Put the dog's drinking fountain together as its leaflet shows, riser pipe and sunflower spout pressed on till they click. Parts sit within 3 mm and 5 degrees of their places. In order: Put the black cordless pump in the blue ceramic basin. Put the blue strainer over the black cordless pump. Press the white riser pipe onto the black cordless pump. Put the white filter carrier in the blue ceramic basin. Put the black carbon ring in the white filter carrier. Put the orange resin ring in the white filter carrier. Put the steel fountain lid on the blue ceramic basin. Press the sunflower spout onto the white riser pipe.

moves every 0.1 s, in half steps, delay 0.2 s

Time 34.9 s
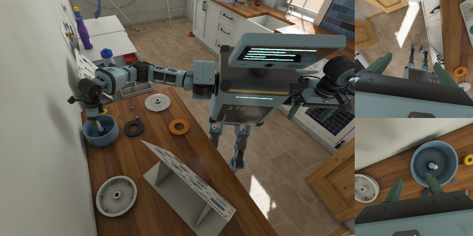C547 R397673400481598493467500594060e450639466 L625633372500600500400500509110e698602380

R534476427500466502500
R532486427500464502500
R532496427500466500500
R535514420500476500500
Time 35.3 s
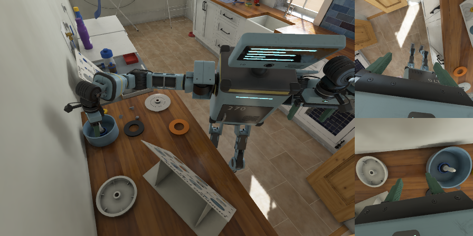C547 R404666384483598488443500582060e448643453 L625633372500600500400500509110e698602380

R539532416500486500500e504510445
R537548418500490500500e507512452
R533556423498490500500
R534564427500490500500
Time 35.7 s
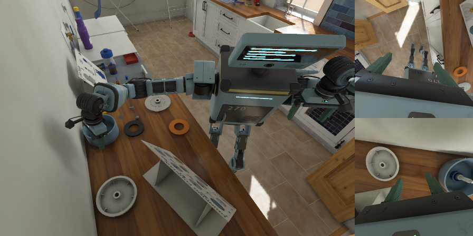C547 R412669366486598485428500569060e449647439 L625633372500600500400500509110e697602380

R534564427500490500500
R534564425498490500500
R532564427500490500500
R533562431500492500500
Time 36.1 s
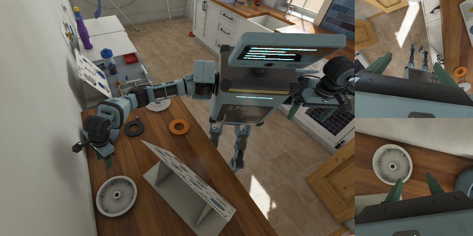C547 R420683349487598484423500564060e451652428 L625633372500600500400500509110e698602380

R529556433498492500500
R523544446498492500500
R517532463
R509516480500498500500
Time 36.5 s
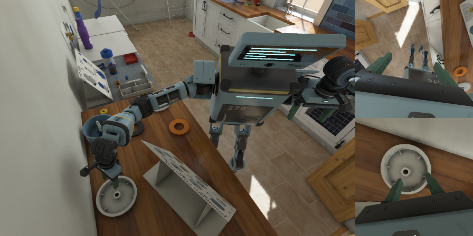C547 R427696334488598483419500558060e457657415 L625633372500600500400500509110e698602381

hold
hold
hold
hold
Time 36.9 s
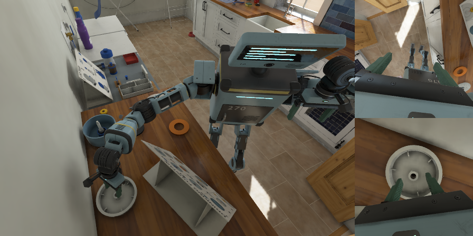C547 R429701329489598483417500556060e459658411 L625633372500600500400500509110e698602381

R504520497
R505540495
R503550495
R502548498
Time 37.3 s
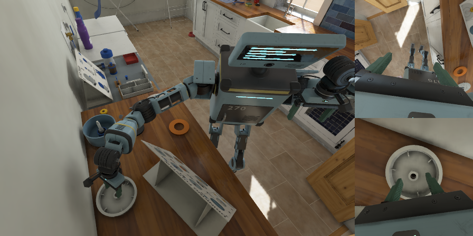C547 R430702329489598483417500556060e459659411 L625633372500600500400500509110e698602381

R502542500
R500534500
R500520500
hold
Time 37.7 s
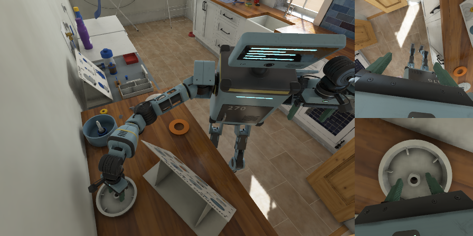C547 R430713328489598483417500556060e460663411 L625633372500600500400500509110e698602380

R500500500
R500500500500500500460
R500500500500500500460
R500500500500500500460
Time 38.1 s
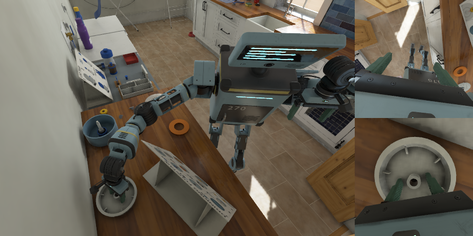C547 R430715328489598483417500556060e460664411 L625633372500600500400500509110e698602381

R500500500500500500460
hold
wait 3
R500478500
R501452504500502500500
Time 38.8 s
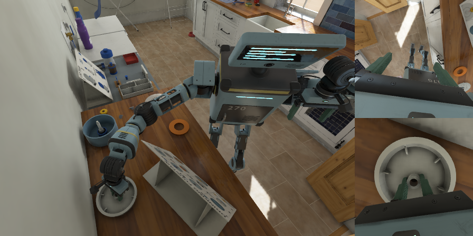C547 R430715328489598483417500556030e460664411 L625633372500600500400500509110e698602381

R495432519500512500500
R490428542500520500500
R484434569500524500500
R480448590500524500500
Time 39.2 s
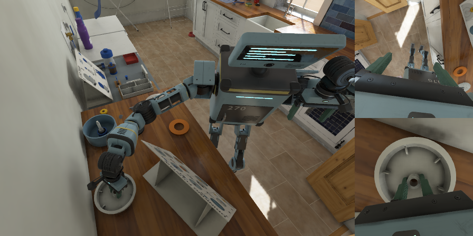C547 R430707330488598484420500559030e459661412 L625633372500600500400500509110e698602380

R478456600500524498500
R478456600502524498500
R478454600502522500500
R478456600502522500500
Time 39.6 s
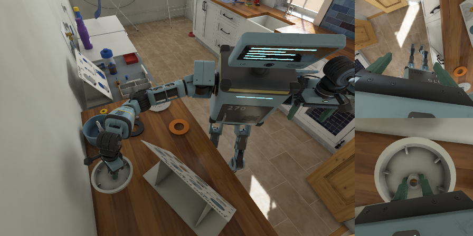C547 R426694348485598485432500573030e451655430 L625633372500600500400500509110e698602380

R476456600500524500500
R476456600500524498500
R478456600500524498500
R476458598502524500500
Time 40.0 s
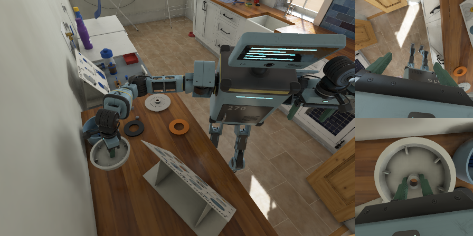C547 R421684369482598489446500584030e448646449 L625633372500600500400500509110e698602380

R465464598502524500500e516464570
R455472595500526500500e517472562
R442482591500526500500
R429492585500526500500
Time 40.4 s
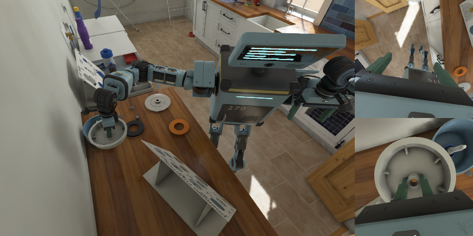C547 R414675391481598492462500593030e451635467 L625633372500600500400500509110e698602380

R422504576500524500500
R419512568500524500500
R429528556500524502500
R446540544500522502500
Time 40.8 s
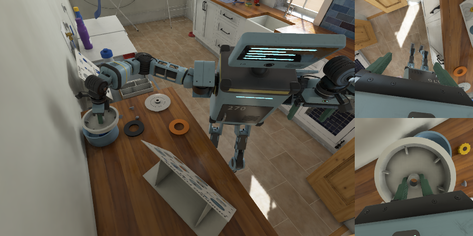C547 R400673410480598496481500598030e454631476 L625633372500600500400500509110e698602380

R471542524500516502500
R491538507502508500500e498512498
R500522500502504500500
hold
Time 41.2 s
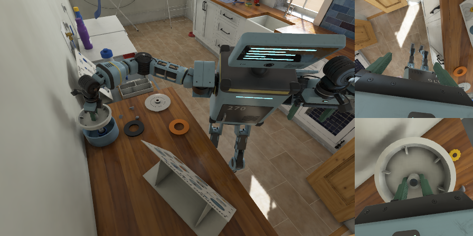C547 R388681420479598499497500600030e454632476 L625633372500600500400500509110e698602380

hold
hold
R502502498
R502506498
R502510498
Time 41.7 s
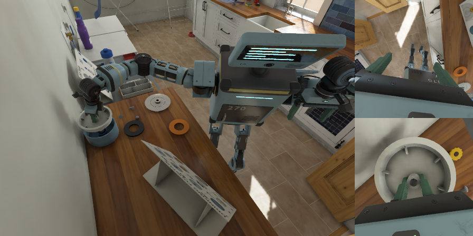C547 R388684420479598500499500600030e453633475 L625633372500600500400500509110e698602380

R502510498
R500510500
R500510500
R500510500
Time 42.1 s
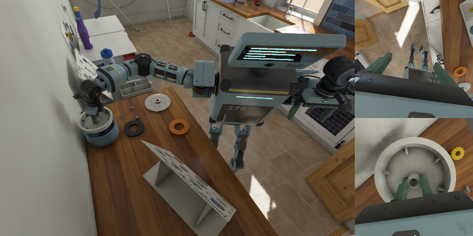C547 R388686420479598500499500600030e453633475 L625633372500600500400500509110e698602380

R500510500
R500510500
R500510500
R500512500
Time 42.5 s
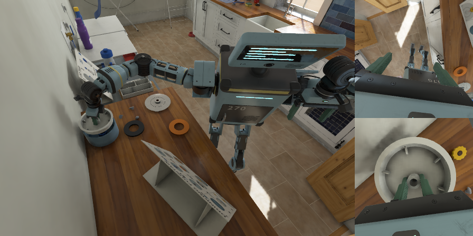C547 R388688420479598500499500600030e453633475 L625633372500600500400500509110e698602380

R500512500
R500510500
R502510500
R502510500
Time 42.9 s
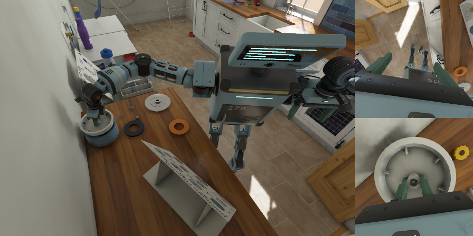C547 R388691420479598500499500600030e453634475 L625633372500600500400500509110e698602380

R500510500
R500510500
R500510500
R500510500
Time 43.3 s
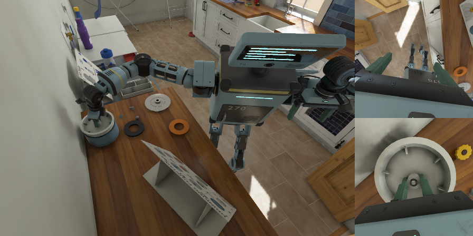C547 R388693420479598500499499600030e453634475 L625633372500600500400500509110e698602380

R500510500
R500510500
R502510500
R502510500
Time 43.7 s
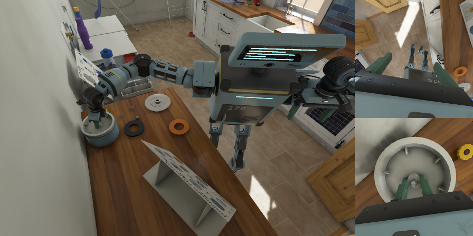C547 R388696420479598500499500600030e453634475 L625633372500600500400500509110e698602380

R500510500
R500512500
R500512500
R500510500
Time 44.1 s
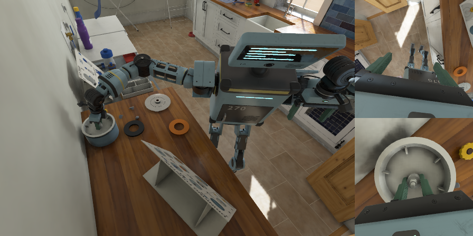C547 R388698420479598500499500600030e453634475 L625633372500600500400500509110e698602380

R500510500
R500510500
R500506500
hold
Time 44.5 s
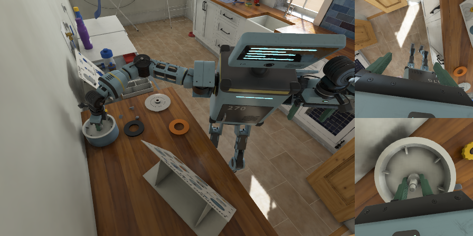C547 R388701420479598500499500600030e453635475 L625633372500600500400500509110e698602380

hold
R500504500500500500518
R502498500
R502476500
